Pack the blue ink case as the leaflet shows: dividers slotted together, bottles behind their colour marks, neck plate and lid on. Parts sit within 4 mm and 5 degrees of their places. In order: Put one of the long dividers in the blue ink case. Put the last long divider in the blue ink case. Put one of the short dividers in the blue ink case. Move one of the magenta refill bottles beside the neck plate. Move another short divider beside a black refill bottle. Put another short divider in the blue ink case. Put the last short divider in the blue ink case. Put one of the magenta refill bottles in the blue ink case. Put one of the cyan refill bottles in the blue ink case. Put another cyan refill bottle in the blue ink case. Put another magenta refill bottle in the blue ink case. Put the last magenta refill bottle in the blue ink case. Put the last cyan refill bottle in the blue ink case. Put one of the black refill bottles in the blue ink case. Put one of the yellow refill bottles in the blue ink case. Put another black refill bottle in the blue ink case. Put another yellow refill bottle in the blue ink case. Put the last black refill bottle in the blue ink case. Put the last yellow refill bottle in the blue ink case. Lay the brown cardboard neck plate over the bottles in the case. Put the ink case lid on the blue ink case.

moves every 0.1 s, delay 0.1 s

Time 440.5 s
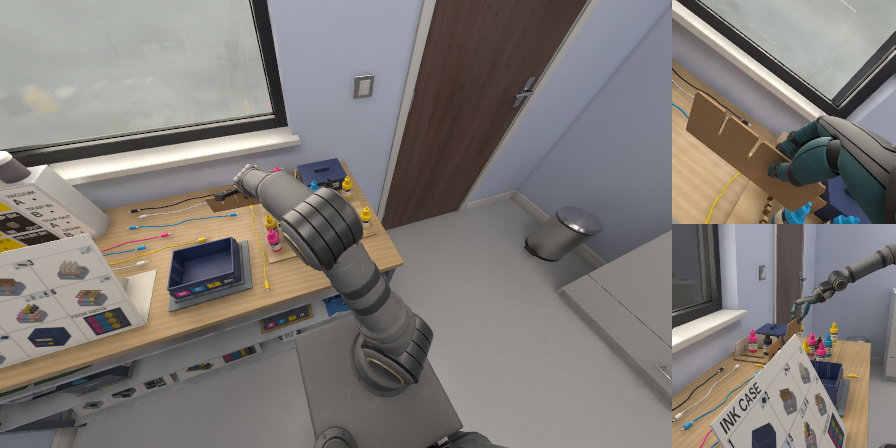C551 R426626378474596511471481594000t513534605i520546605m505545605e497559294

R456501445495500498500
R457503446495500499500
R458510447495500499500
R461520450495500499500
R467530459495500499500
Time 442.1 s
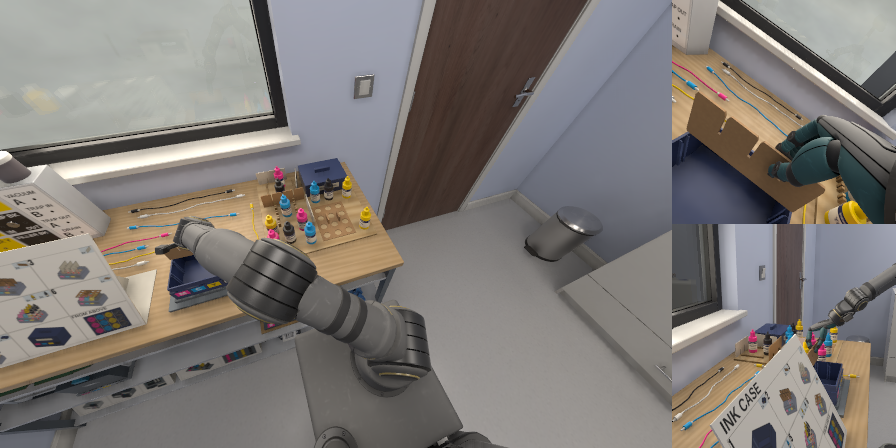C551 R401641345473596501469490595000t513534605i520546605m505545605e482566280

R504504500502497508500i499494498m500495498
R502506500
R501506501
R502506501
R504505502
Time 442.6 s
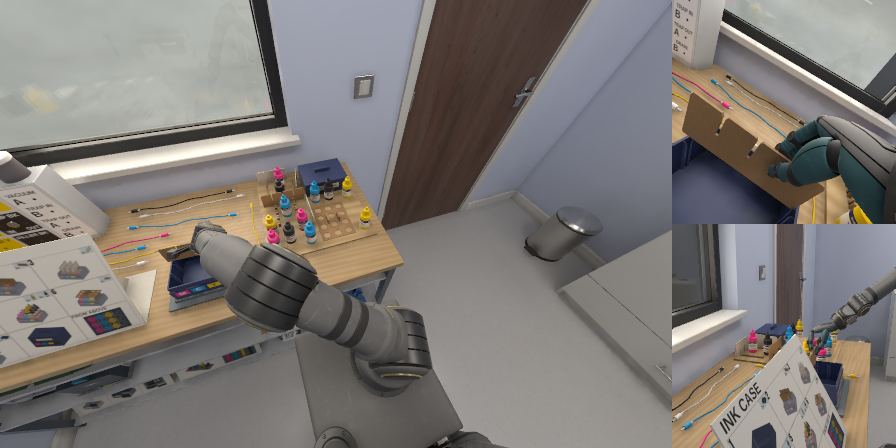C551 R401643345465594502467485593000t513534605i520545605m506545606e483565277

R503505501501500498500
R501505501502500496500
R499506500502500493500
R501499501499500501500
hold
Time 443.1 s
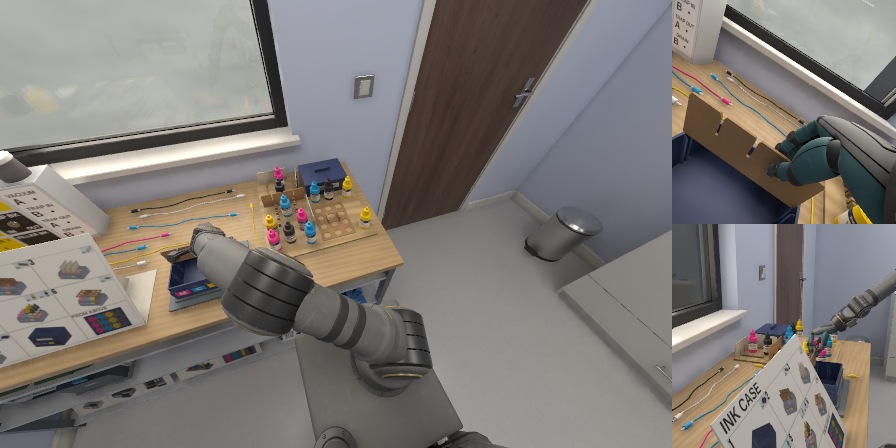C551 R401645345469595504466485593000t514534605i521545605m506545606e481567277

hold
R502499501500500501500
R501500501
hold
R501499501
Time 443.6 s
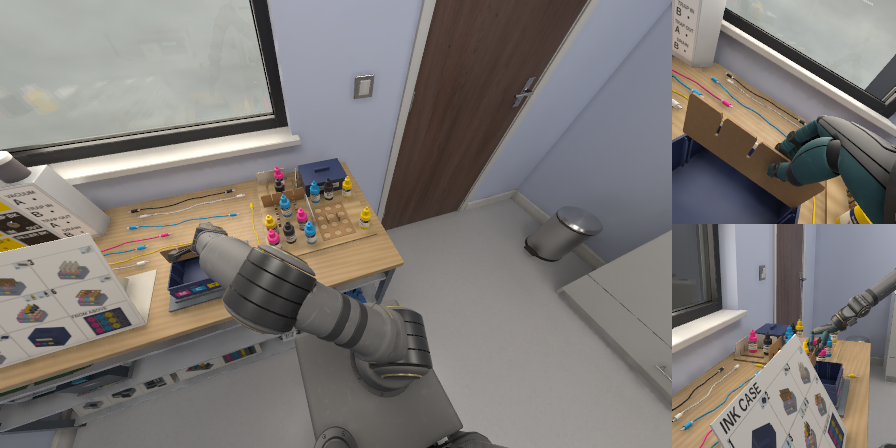C551 R402644345465594503466485593000t513534605i521545605m506545606e482566277

R501496501
R501493501
R501493501
hold
hold
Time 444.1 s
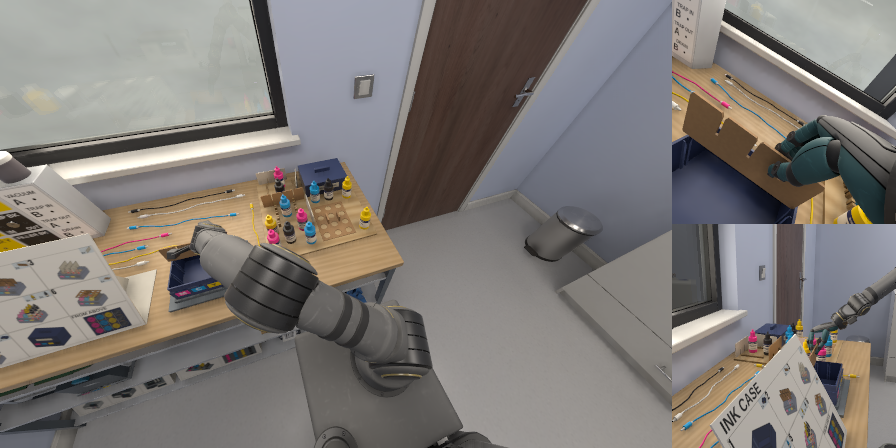C551 R402642345466594503466485593000t513534605i521545605m506545606e483565277

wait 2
R500497501498503499500
R500497501497506499500
R500499501497506499500
R500503501
R500505501
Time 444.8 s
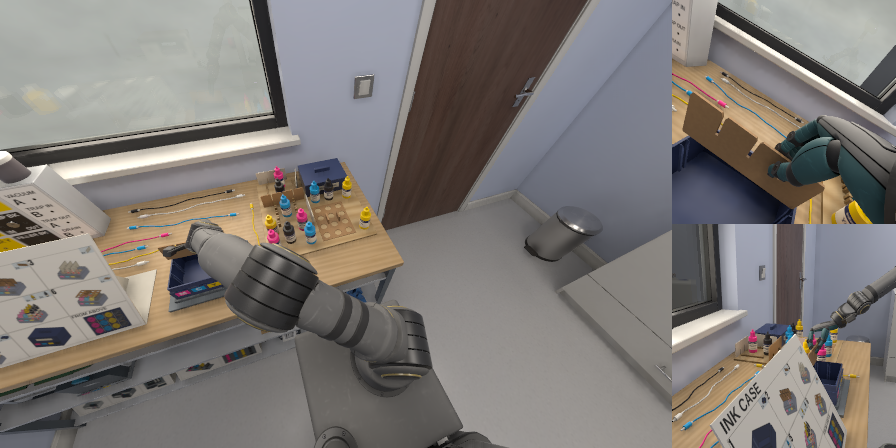C551 R402642345467594502471488595000t513534605i521545605m506545606e482566277

R502505501t502511496
R503505501500500499500
R503505501501500498500
R501504501501500496500
R498504500502500494500
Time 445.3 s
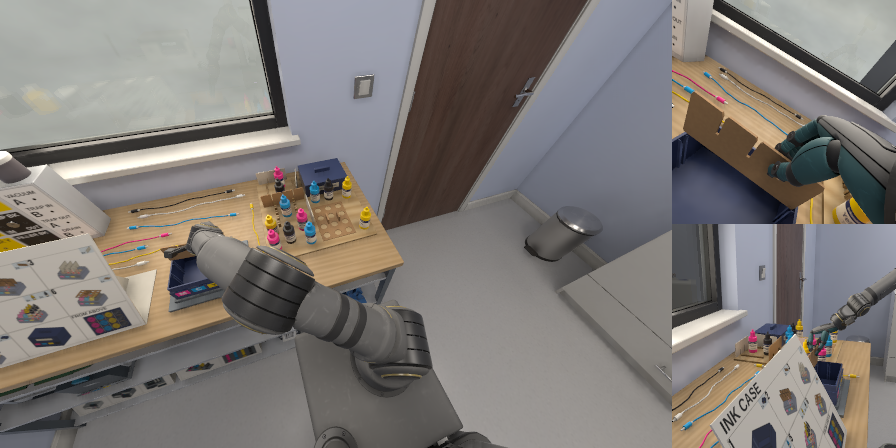C551 R402644345468595502471488595000t514534605i521545605m506545606e481567277

R497504499502500493500
R498505499
R499506500501500497500
R500507500
R500507500
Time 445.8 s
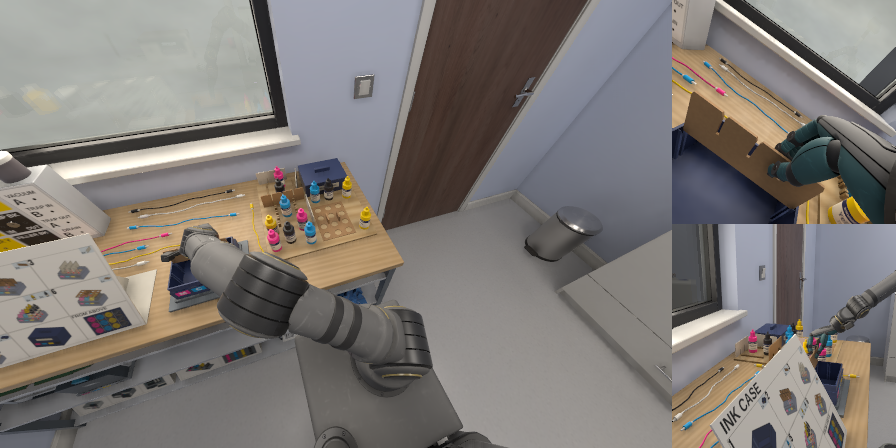C551 R401646345475597504471488595000t514534605i521545605m506545606e479569276

R500507500
R500507501
R500507501
R500507501
R501507500
